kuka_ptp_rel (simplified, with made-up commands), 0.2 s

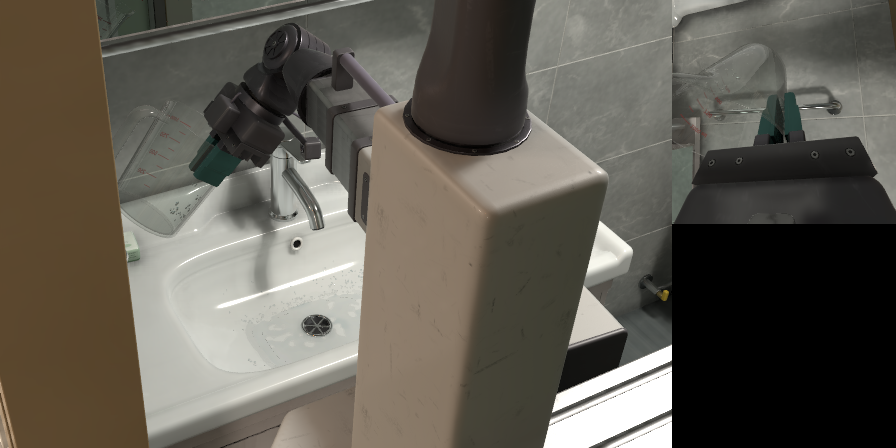R joints 4 57 56 40 -89 -95, 575 79 396, 7 64 -76, -100 3 -7, 6. Torso joints 852. Camera -415 465 1142, 68 -40 -62, -48 -88 3

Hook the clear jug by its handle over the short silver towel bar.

PTP_REL {A1 -2.88, A2 0.0, A3 0.1, A4 -2.39, A5 2.11, A6 1.23}
GRIP(0.0)
SET_torso({t1 0.9})
